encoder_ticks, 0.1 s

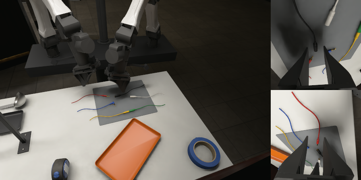R joints 32 6 123 29 88 -35, 354 -139 78, 30 23 -92, -89 40 -19, 30. L joints 41 27 103 28 86 -41, 396 31 44, 24 -30 -92, 97 16 20, 30. Camera 934 -78 595, -67 22 -71, 26 96 5
2412,2111,3445,2383,3049,1648,30,2513,2356,3216,2364,3028,1580,30

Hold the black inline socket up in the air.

2412,2111,3445,2383,3049,1648,30,2514,2356,3216,2363,3029,1580,30
